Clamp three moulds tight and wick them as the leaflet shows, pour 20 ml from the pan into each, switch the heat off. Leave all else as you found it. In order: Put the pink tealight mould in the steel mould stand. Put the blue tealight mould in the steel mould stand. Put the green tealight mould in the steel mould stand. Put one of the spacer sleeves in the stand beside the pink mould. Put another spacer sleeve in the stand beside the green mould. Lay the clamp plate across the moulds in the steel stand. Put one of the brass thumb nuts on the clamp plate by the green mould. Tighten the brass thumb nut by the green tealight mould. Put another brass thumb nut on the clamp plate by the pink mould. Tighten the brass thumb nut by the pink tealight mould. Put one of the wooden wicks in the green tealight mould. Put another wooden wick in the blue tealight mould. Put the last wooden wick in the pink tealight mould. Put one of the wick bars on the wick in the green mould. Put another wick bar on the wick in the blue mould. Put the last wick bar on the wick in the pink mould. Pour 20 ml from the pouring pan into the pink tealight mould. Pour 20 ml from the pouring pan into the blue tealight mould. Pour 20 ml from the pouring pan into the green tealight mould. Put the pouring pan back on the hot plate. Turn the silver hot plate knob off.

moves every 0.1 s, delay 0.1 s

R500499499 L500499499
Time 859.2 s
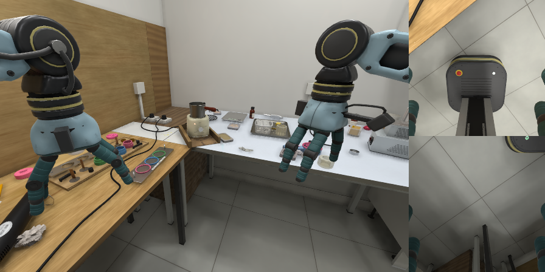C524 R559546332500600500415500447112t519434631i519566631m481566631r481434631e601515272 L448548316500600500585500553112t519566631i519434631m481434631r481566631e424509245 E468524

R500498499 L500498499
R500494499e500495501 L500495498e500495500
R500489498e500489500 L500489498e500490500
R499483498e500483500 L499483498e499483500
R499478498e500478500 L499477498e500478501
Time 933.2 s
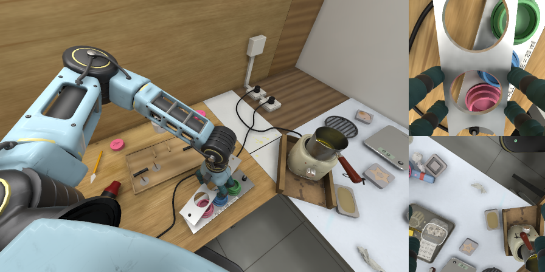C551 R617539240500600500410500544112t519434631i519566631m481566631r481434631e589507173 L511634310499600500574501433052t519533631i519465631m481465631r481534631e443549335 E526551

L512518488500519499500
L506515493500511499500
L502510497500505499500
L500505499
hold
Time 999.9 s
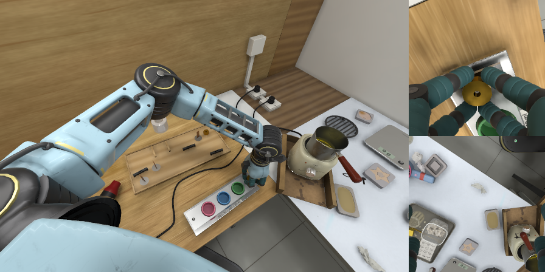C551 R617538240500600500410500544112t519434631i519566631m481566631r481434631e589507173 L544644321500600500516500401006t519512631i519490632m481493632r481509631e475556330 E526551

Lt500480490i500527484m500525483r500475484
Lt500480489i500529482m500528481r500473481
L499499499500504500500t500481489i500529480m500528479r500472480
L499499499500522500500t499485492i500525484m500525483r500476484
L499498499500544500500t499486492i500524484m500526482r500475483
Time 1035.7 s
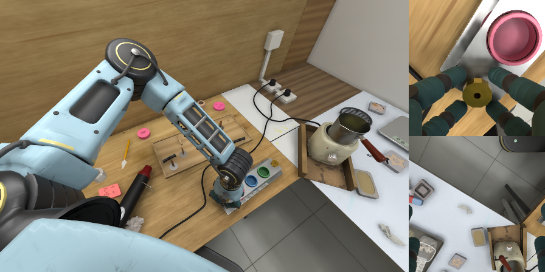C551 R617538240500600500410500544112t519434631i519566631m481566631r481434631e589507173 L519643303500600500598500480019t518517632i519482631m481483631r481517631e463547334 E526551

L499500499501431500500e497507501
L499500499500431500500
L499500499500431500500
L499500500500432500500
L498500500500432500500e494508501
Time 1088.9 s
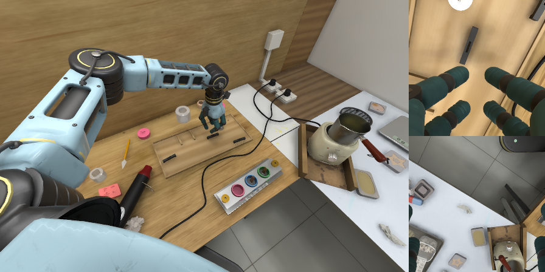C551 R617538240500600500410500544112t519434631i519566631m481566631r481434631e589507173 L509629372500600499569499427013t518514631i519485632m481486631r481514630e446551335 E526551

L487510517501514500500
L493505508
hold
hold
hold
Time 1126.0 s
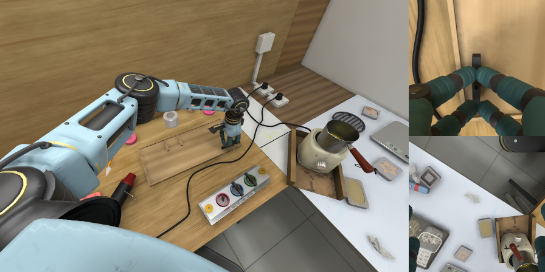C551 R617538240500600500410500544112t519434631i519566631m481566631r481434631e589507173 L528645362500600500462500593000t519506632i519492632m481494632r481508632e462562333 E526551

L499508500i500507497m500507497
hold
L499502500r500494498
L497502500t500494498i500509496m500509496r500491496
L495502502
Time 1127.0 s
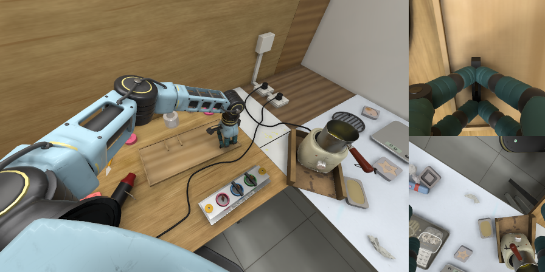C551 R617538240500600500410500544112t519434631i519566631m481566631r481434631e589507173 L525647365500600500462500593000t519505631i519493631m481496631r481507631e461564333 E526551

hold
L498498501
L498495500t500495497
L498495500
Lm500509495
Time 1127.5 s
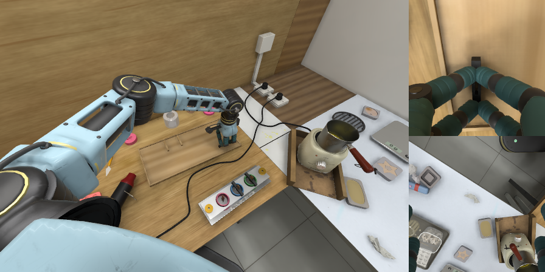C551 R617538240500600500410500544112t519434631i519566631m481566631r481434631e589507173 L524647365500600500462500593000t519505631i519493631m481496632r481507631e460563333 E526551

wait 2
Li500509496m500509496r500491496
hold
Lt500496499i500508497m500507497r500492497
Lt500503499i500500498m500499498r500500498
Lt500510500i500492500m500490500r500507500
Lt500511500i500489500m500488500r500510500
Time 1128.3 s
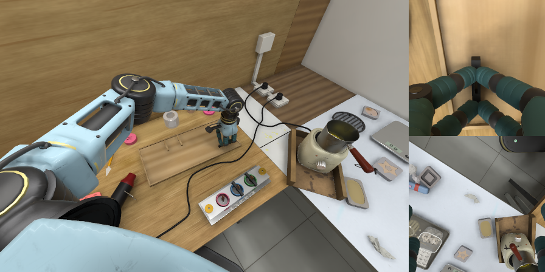C551 R617538240500600500410500544112t519434631i519566631m481566631r481434631e589507173 L524646365500600500462500593000t519507631i519493631m481494631r481508631e460563333 E526551

hold
Li500495500
Lt500501500m500498500r500501500
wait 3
L499500500500499500500
L499502500
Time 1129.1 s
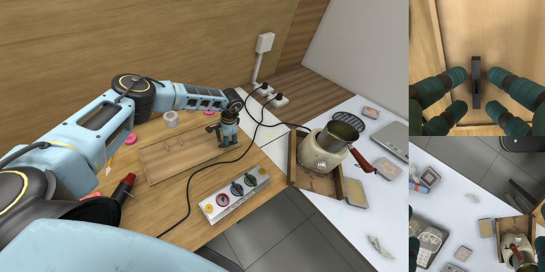C551 R617538240500600500410500544112t519434631i519566631m481566631r481434631e589507173 L524646365500600500462500593017t519517631i519483631m481483631r481516631e460563333 E526551

L500505499500499500500
L500508499500499500500
L499508500
L499506500
L499503499
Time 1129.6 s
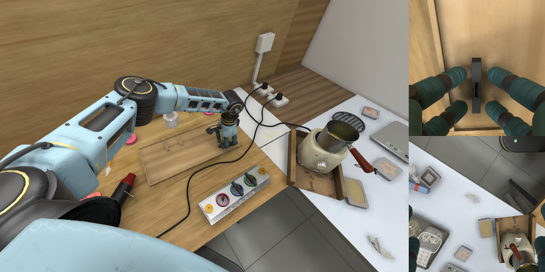C551 R617538240500600500410500544112t519434631i519566631m481566631r481434631e589507173 L524649365500600500461500592017t519517631i519483631m481483631r481516631e461565333 E526551

L499501499
hold
hold
Lt500495500i500505500m500505500r500495500
hold
Lt500495500m500505500
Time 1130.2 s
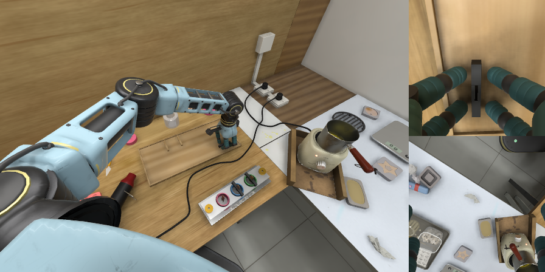C551 R617538240500600500410500544112t519434631i519566631m481566631r481434631e589507173 L525650365500600500461500592016t519516631i519484631m481484631r481516631e461565333 E526551

Lt500495500i500505500m500506500r500495500
Lt500495500i500505500m500506500r500495500
Lt500499500i500501500m500502500r500499500
Lt500497498i500506497m500506497r500494497
Lt500494497i500511495m500511494r500489495
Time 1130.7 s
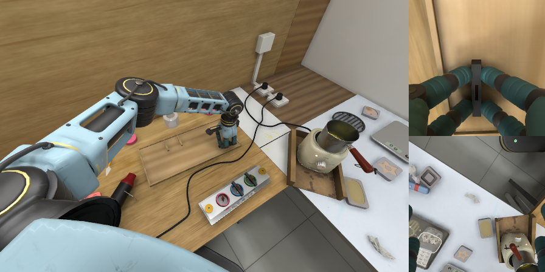C551 R617538240500600500410500544112t519434631i519566631m481566631r481434631e589507173 L525649365500600500461500592006t519510632i519488632m481489632r481511632e461565333 E526551

Lt500492496i500513494m500514493r500487494
Lm500513494
hold
hold
L499497500
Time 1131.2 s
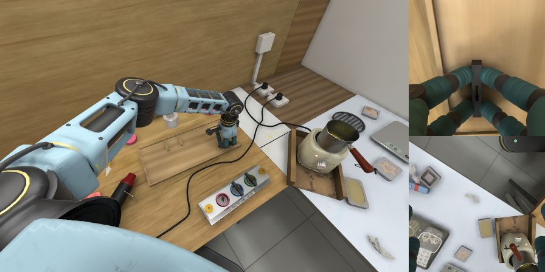C551 R617538240500600500410500544112t519434631i519566631m481566631r481434631e589507173 L525650365500600500461500592004t519510630i519490631m481490631r481510631e461565333 E526551

L499493500
L499484499
L499473498
L498462493500504500500
L497455486500509500500
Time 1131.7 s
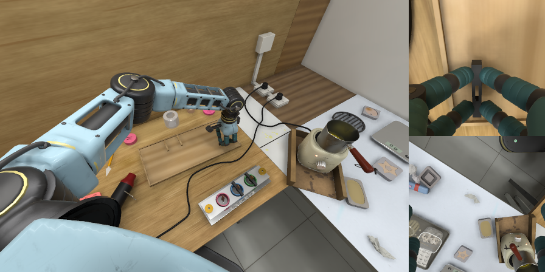C551 R617538240500600500410500544112t519434631i519566631m481566631r481434631e589507172 L525643365500600500461500592004t519510630i519490631m481490631r481510631e460562333 E526551

L496455473500517500500
L495459461499524500500
L494468451499531501500
L493477444499536501500
L492486441499539501500e487489501
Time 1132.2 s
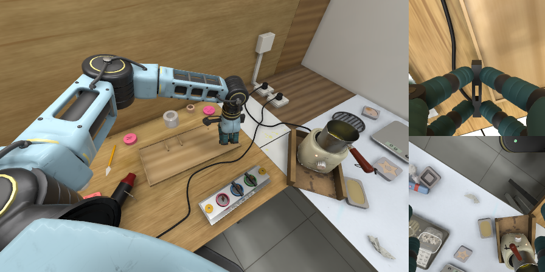C551 R617538240500600500410500544112t519434631i519566631m481566631r481434631e589507173 L523627351500600501491499600004t519510630i519490631m481490631r481510631e451553335 E526551

L492492440499539501500e491492500
L492498439499539501500e495495499
L492503439499539500500e498498500
L492509439499540500500
L492514440499539500500
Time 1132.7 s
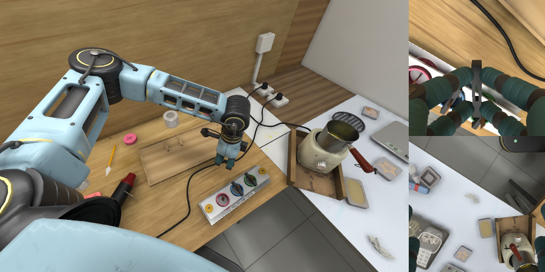C551 R617538240500600500410500544112t519434631i519566631m481566631r481434631e589507173 L520625325500600501547499588004t519510630i519490631m481490631r481510631e447550335 E526551

L493519444499536501500
L494521452499531501500
L496518464499523500500
L497513476499515500500
L497508487499508500500
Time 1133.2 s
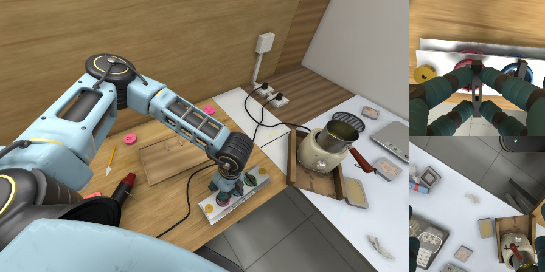C551 R617539240500600500410500544112t519434631i519566631m481566631r481434631e589507173 L518632305500600501581500558004t519510630i519490631m481490631r481510631e452553335 E526551

hold
hold
L499500499
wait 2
L499501500
L500503500499501499500
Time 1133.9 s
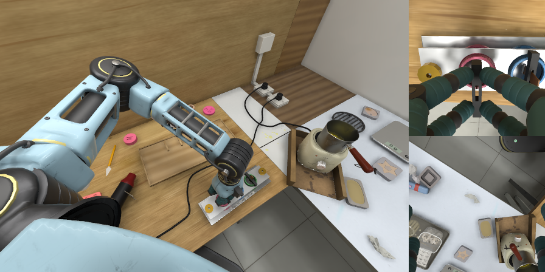C551 R617539240500600500410500544112t519434631i519566631m481566631r481434631e589507173 L518634303500600500584500554004t519510630i519490631m481490631r481510631e453554335 E526551

L500506500
L499508500
L498510500
L499511500
L499513500
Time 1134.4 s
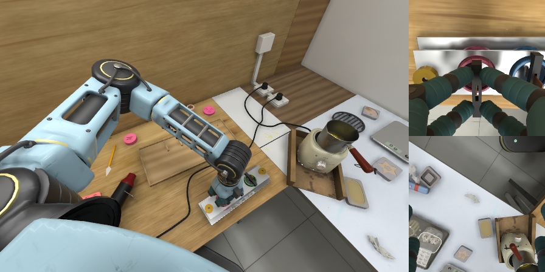C551 R617539240500600500410500544112t519434631i519566631m481566631r481434631e589507173 L518637303500600499585500553004t519510630i519490631m481490631r481510631e453556335 E526551

L499514500
L499513499
L499510499
hold
hold
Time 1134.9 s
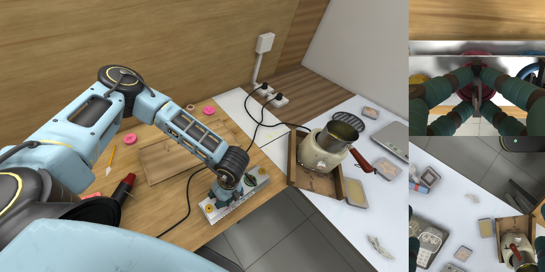C551 R617539240500600500410500544112t519434631i519566631m481566631r481434631e589507173 L518642303500600499585500553004t519510630i519490631m481490631r481510631e454559335 E526551

hold
hold
R501501499501500501500
R506505497503501502500
R514511495507502505500e515521492 L499501500
R521520495510503508500e524536489 Lt500494498r500487494
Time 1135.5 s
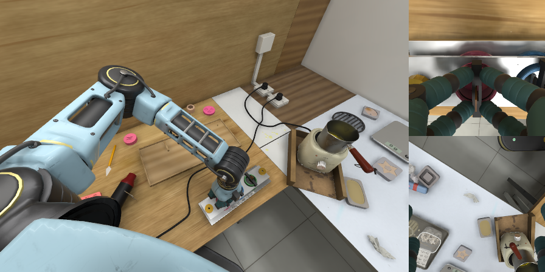C551 R619540239498600502411498545112t519434631i519566631m481566631r481434631e590508172 L518643303500600499585500553004t519510630i519490631m481490631r481510631e454559335 E526551

R527530498512502512500e532548491
R529541507513500514500e538557498
R526550521512497515500e543563509
R519556539510493514500e546566523
R508557556507488512500e547562540
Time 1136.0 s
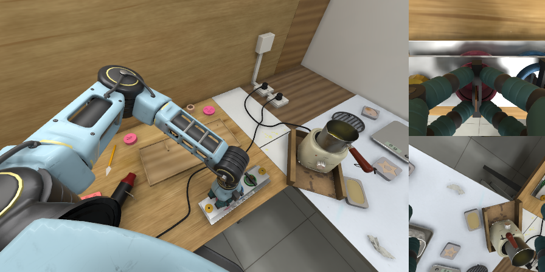C551 R630555243479596520414472542112t519434631i519566631m481566631r481434631e603528170 L518642303500600499584500554004t519510631i519490631m481490631r481510631e454559335 E526551

R497553572504484508500e545551558
R485544583500480502500e539538572 Le504497501
R476533586497478495500e531521579 Le503496501
R471521583495477488500e521503581 Le504497500
R470509575495479482500e511487577
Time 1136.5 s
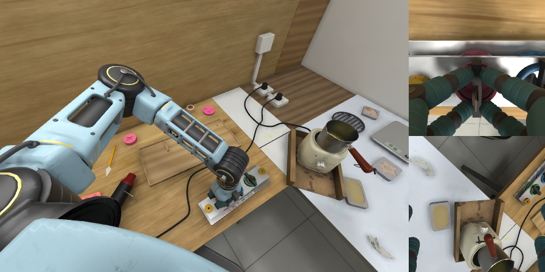C551 R627576274466593515408464518112t519434631i519566631m481566631r481434631e621549194 L518643303500600499585500553004t519510631i519490631m481490631r481510631e454558335 E526551

R474499564495482478500e503478569
R479494551495485477500e497474557
R485491538496489479500e493472544
R490491526498492483500e493478530
R494493516499495489500e494484519
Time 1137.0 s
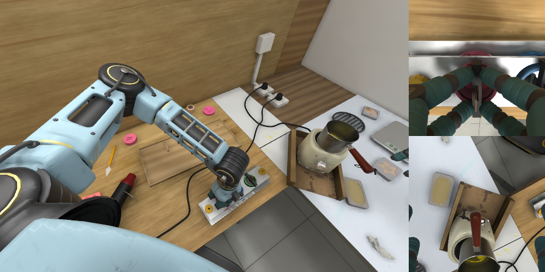C551 R619576297493600501400493497112t519434631i519566631m481566631r481434631e623541222 L518643303500600499585500553004t519510631i519490631m481490631r481510631e454558334 E526551

Re497493510
hold
hold
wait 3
R498498499
R497498499
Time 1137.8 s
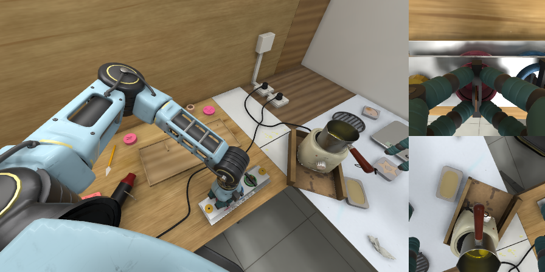C551 R618574300500600500400500493112t519434631i519566631m481566631r481434631e622537226 L518642303500600499585500553004t519510631i519490631m481490631r481510631e454558335 E526551

hold
hold
hold
R498499505t500507500i500493500m500493500r500507500 Lt500496499i500508497m500508497r500491496
R498500512t500512500i500488500m500488500r500512500 Lt500499500i500502499m500502499r500497499
R497500524t500511500i500489500m500489500r500511500 Lt500501500i500499500m500499500r500501500
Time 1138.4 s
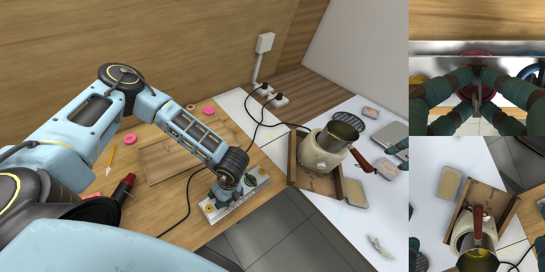C551 R618574301500600500400500494112t519436631i519565631m481565631r481435631e622537227 L518642303500600499585500553004t519510631i519490631m481490631r481510631e454558335 E526551

R497501533t500511500i500489500m500489500r500511500 L499500500t500504500i500497500m500497500r500503500
R496504539t500511500i500489500m500489500r500511500 L499497500t500506500i500495500m500494500r500505500
R496508540t500510500i500489500m500489500r500511500 L498493500500501500500t500520500i500481500m500480500r500519500
R496516532i500489500m500489500r500511500 L499482499t500530500i500471500m500469500r500529500
R497523522i500498500m500498500r500502500 L499473499500503500500i500474500r500526500
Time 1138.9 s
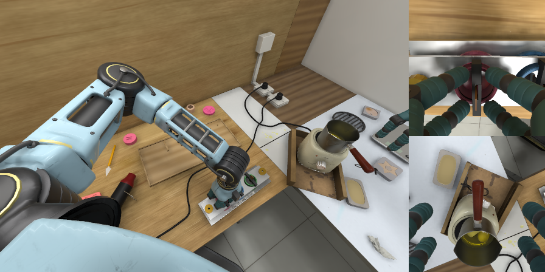C551 R617575314499600499400499493076t519454631i519547632m481547632r481453632e618536239 L518642303500600499585500553019t519518631i519483631m481483631r481517631e454557334 E526551

R498529511t500508500i500489500m500489500r500511500e497507510 L499468497500508500500
R499533504t500500499i500501500m500501500r500499500 L500469496500515500500
R499532500 L500477494501523500500t500501500m500498500
R499529499 L500486493501530501500i500499500
R499522499t500499500 L501494492500535501500
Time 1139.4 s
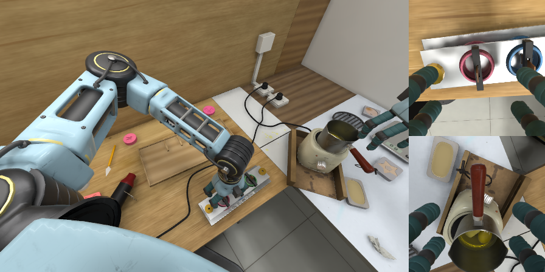C551 R617587320500600499400500494066t519458631i519541632m481541632r481459632e617539244 L518630302500600500592500539069t519543631i519457631m481457631r481542631e453551335 E526551

R499515499 L501498492500538500500
L500500492500539500500
L500500492500539500500
L500500492500539500500
L501500492500539500500e506495500
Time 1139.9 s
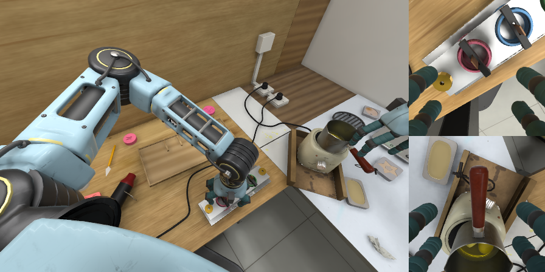C551 R617594320500600500400500493070t519457631i519543632m481543632r481457632e617542243 L518629299500600500599500485070t519543631i519457631m481457631r481543631e455549335 E526551

L500500492500540499500e506495499
L500500492500540500500e507496499
L500500492500539500500e507497499
L500500492499539500500e507495499
L500500492499539500500e506496499
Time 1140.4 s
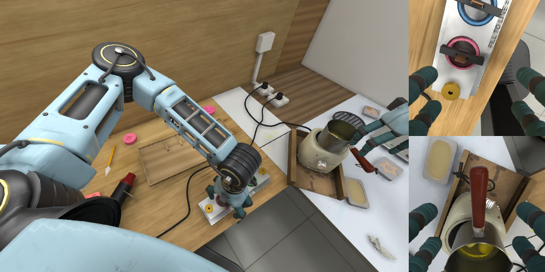C551 R617593320500600500400500494070t519457631i519543632m481543632r481457632e617542243 L519628295500600501574501433070t519543631i519457631m481457631r481543631e459547334 E526551

L500500492500539500500e507497499
L500501491500539500500e507499499
L500500492500539500500e508497498
L500500492499539500500
L501500492499539500500
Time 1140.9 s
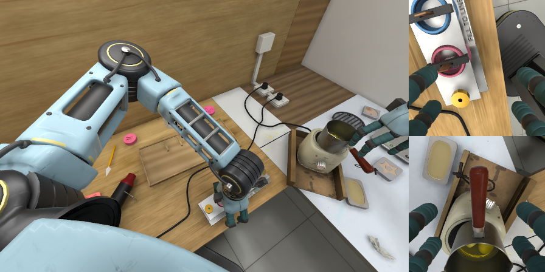C551 R617594320500600500400500494070t519457631i519543632m481543632r481457632e617542243 L519629292500600500524500403070t519543631i519457631m481457631r481543631e462546334 E526551

L501500492500539499500
L501500492500539499500
L500500491500539500500
L500500491500539500500
L500500492500539500500
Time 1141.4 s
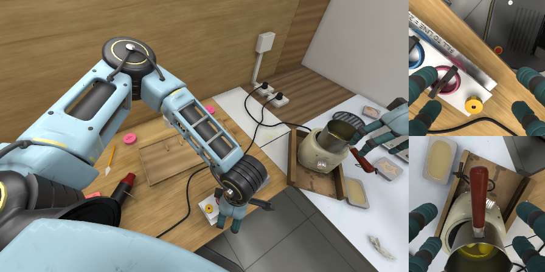C551 R617593320500600500400500494070t519457631i519543632m481543632r481457632e617542243 L520629289500600500466500406070t519543631i519457631m481457631r481543631e465545333 E526551

L500500492500539501500e509494498
L500500492502539502500
L500500492505538503500
R499500499 L500501492507535504500
L500500492508531505500
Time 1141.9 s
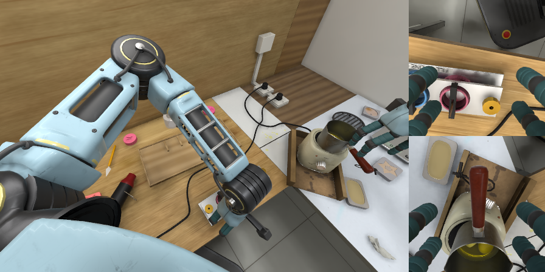C551 R617594320500600500400500494070t519457631i519543632m481543632r481457632e617542243 L520630285498600504417501444070t519543631i519457631m481457631r481543631e472543331 E526551

L500500494507524504500
L500500496505517503500
hold
L499500499501504501500
hold
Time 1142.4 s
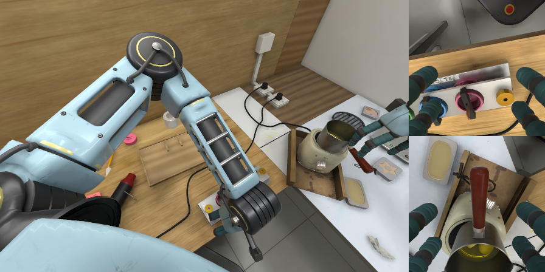C551 R617594320500600500400500494070t519457631i519543632m481543632r481457632e617542244 L520630284496599513405500470070t519543631i519457631m481457631r481543631e478541328 E526551

hold
hold
R498503499t500513500i500489499m500489499r500511499
R497509499
R497517499500501500500t500512500i500489499m500489499r500511499
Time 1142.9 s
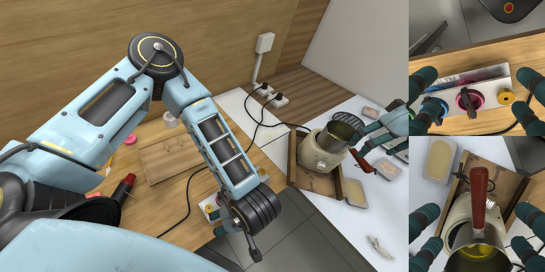C551 R617595320500600500400500493059t519463631i519539631m481539631r481461631e617542243 L521630284495599513404499471070t519543631i519457631m481457631r481543631e479541328 E526551

R497523499t500510500i500488500m500488500r500512500
R498525500t500505500i500489500m500489500r500511500
R498523500t500505500i500495500m500495500r500505500
R498516499t500501500
R498510499t500506499i500492498m500492498r500508498
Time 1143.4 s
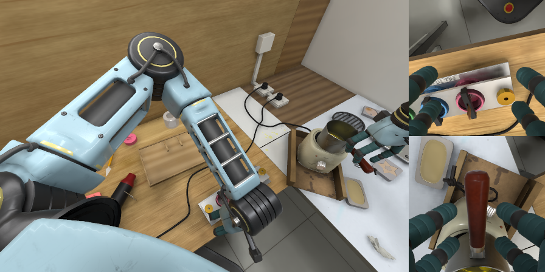C551 R616605320499600500400499494033t519475631i519525631m481525631r481475631e617546244 L520630283495599513404499471070t519543631i519457631m481457631r481543631e478541328 E526551

Rt500501500i500498500m500498500r500502500
Rt500506499i500491498m500491498r500509498
Rt500499501i500501501m500501501r500499501
Ri500502501m500502501r500498501
hold
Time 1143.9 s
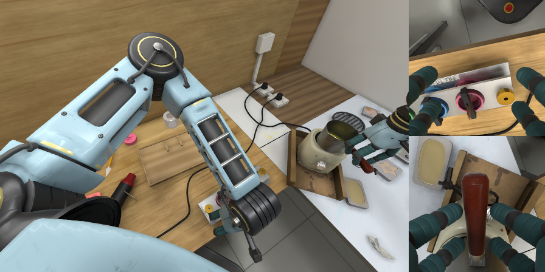C551 R616606320500600500400500494026t519479631i519521630m481521630r481479630e618547243 L521630284495599513404499471070t519543631i519457631m481457631r481543631e479541328 E526551

hold
Rt500506500i500496500m500495500r500505500
Rt500506500m500495500r500505500
Rt500506500i500495500m500495500r500505500
Rt500501500i500495500m500495500r500505500
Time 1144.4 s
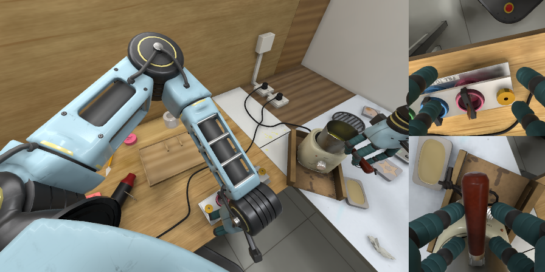C551 R616606320500600500400500494021t519482632i519520631m481519631r481481631e618547243 L521630284495599513404499471070t519543631i519457631m481457631r481543631e479541328 E526551

Ri500498500m500495500r500505500
Ri500501500m500495500r500505500
Rt500502499i500499500m500499500r500501500
Rt500512495i500483493m500485493r500515493
Rt500522490i500468484m500470483r500530483
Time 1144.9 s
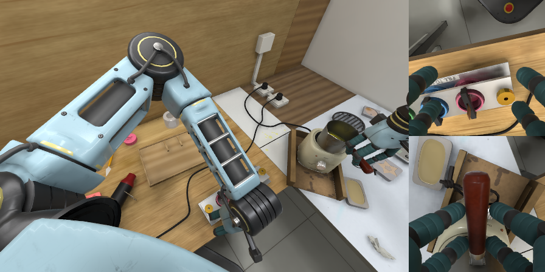C551 R616606320500600500400500494020t519483631i519519631m481516631r481484632e618547243 L521630284495599513404499471070t519543631i519457631m481457631r481543631e479541328 E526551

R499500499t500528484i500459473m500461473r500539473
Rt500527486m500462474r500537475
Rt500526486
Ri500460474
Rt500523488i500464477m500465477r500533479
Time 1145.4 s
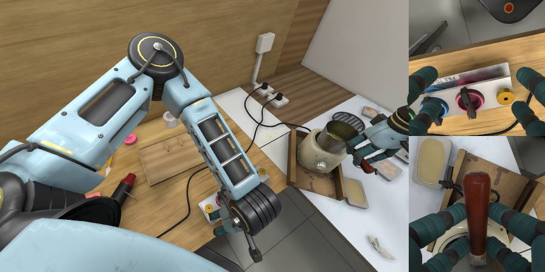C551 R616606320499600501400499494015t519485630i519516631m481514631r481487630e618547243 L521630283495599513404500471070t519543631i519457631m481457631r481543631e479541328 E526551

Rt500518492i500471484m500472485r500526486
Rm500471484
hold
R498498499
R498497500
